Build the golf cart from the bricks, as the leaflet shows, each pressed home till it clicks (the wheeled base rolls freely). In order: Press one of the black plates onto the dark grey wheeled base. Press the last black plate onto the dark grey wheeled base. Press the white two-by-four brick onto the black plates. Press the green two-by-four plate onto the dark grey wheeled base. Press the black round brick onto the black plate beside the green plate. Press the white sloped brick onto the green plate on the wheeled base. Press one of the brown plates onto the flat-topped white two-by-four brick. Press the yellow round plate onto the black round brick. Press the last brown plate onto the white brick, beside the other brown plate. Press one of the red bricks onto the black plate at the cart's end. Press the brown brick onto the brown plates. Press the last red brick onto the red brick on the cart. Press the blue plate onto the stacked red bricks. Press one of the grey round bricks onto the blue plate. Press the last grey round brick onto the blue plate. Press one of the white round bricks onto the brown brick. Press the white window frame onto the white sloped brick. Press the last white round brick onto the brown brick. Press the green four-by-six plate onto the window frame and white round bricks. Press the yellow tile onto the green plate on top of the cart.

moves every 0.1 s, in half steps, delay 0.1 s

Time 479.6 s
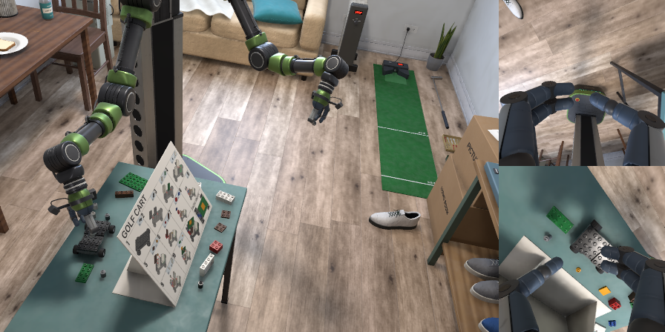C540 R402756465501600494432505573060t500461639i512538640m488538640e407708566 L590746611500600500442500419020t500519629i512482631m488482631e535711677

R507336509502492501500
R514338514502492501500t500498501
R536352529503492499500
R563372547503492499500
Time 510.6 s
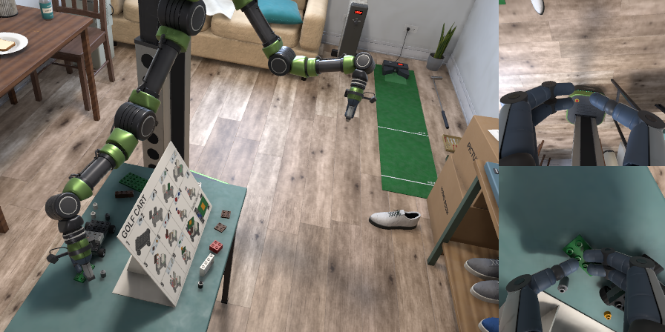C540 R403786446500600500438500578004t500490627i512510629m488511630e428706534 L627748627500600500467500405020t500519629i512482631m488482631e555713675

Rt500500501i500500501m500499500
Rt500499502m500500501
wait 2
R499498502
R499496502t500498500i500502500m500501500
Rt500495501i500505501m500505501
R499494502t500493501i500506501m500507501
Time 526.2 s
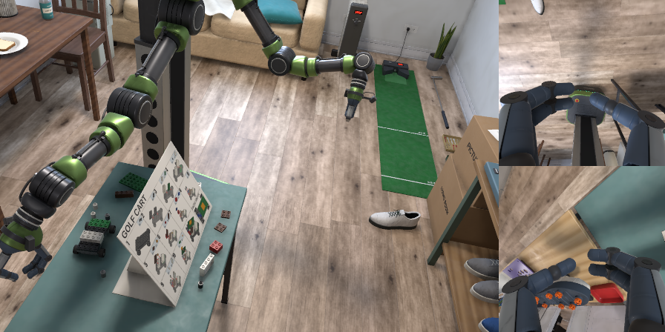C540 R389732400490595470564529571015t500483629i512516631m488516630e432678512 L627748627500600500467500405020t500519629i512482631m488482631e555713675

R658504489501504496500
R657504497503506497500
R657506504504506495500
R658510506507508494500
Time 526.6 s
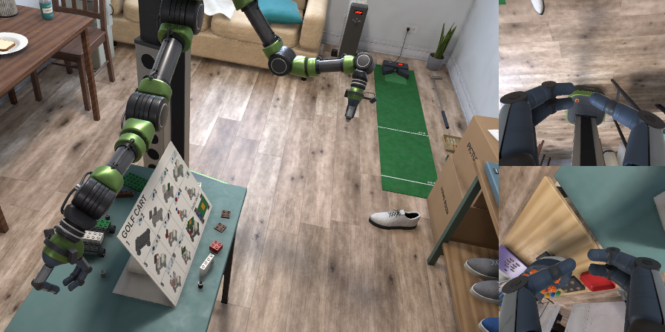C540 R415732396491595470565528570015t500483629i512516631m488516630e445681510 L627748626500600500467500405020t500519629i512482631m488482631e555713675

R657510510509508493500
R657512515512510492500
R653510530512510492500
R649510546514510490500
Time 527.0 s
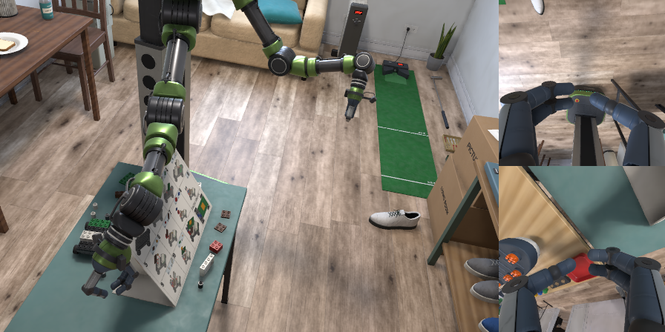C540 R442735396493597475570523568015t500483629i512516631m488516630e458680509 L627748626500600500467500405020t500519629i512482631m488482631e554713675

R635514573514510490500
R624512592514512490500
R607516613516512491500
R594520625516512491500
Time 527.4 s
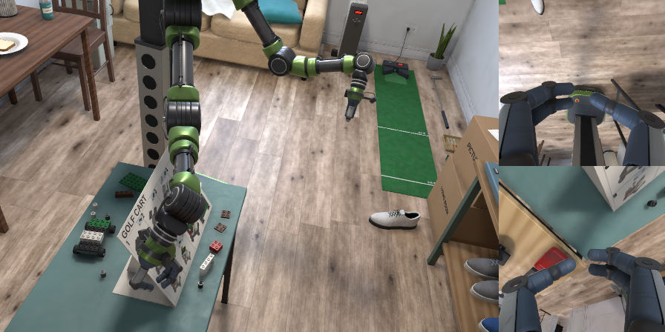C540 R467737406497598483575514565015t500483629i512516631m488516630e469687513 L627748626500600500467500405020t500519629i512482631m488482631e554713675

R578542626517512489500
R569568618517512489500
R552600599519512490500
R539622579519514490500
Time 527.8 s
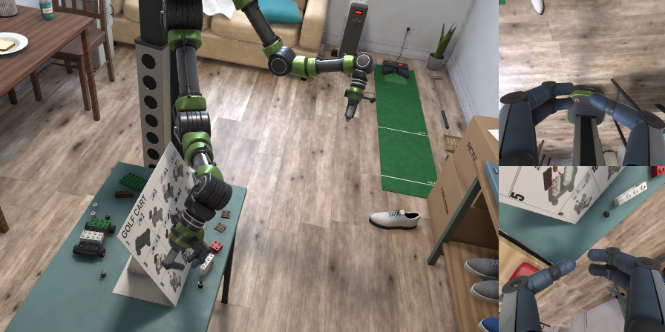C540 R481742424501600490580505560015t500483629i512516631m488516630e475702525 L627748627500600500467500405020t500519629i512482631m488482631e554713675

R524634560519514490500
R516632549519514490500
R509614533
R505590521508506497500
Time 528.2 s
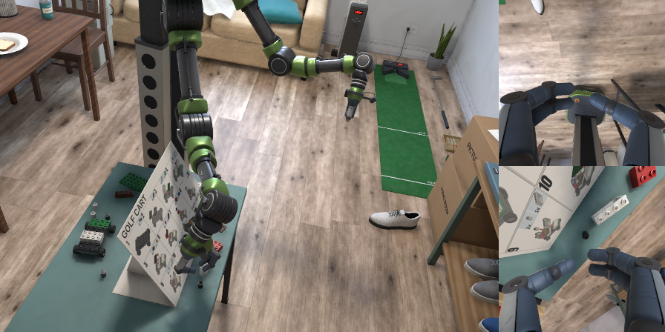C540 R488766438507600502585493553015t500483629i512516631m488516630e476707530 L627748626500600500467500405020t500519629i512482631m488482631e554713675

R500556511
R500530506
R499510502
R499504502
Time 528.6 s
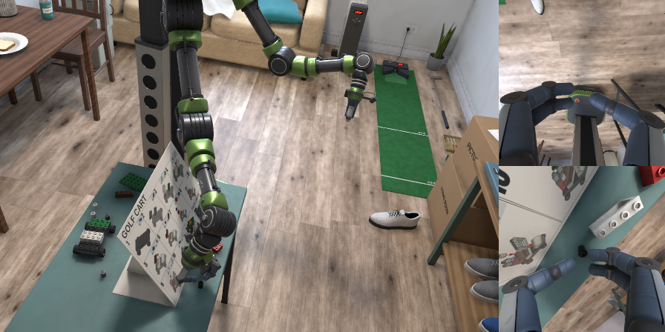C540 R489779441508599505586490550015t500483629i512516631m488516630e476705529 L627748626500600500467500405020t500519629i512482631m488482631e554713675

hold
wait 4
R499496504
R499494504
hold
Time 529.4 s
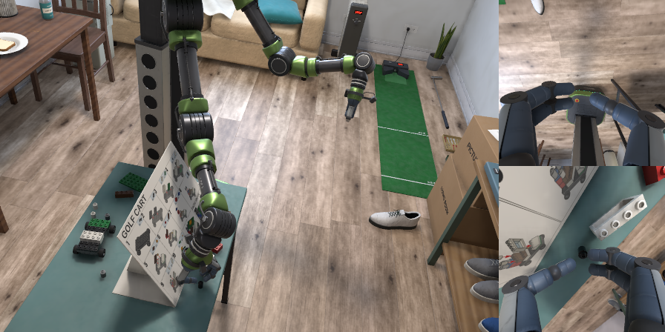C540 R489779441508600505586490550015t500483629i512516631m488516630e476705529 L627748627500600500467500405020t500519629i512482631m488482631e554713675

hold
hold
R499500502t500496500i500503500m500503500
R501504503
R501510503t500497500
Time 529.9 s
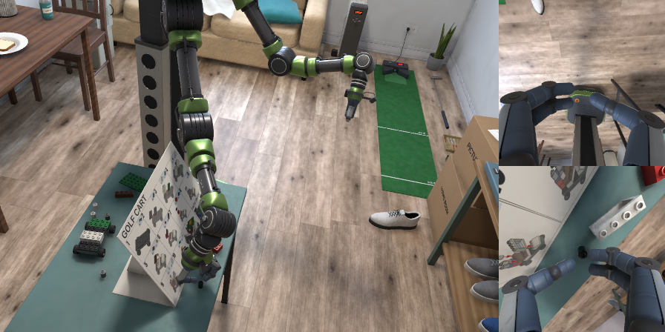C540 R489779441508599505586490550016t500483629i512516631m488516631e476705529 L627748627500600500467500405020t500519629i512482631m488482631e554713675

R501518503
R499522504
R499524504
R499520504
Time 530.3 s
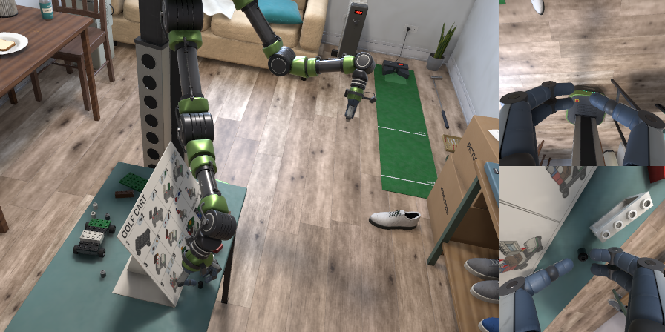C540 R489782441508600505586490550022t500480629i512519631m488519631e477704528 L627748627500600500467500405020t500519629i512482631m488482631e554713675

R499516504
hold
hold
hold
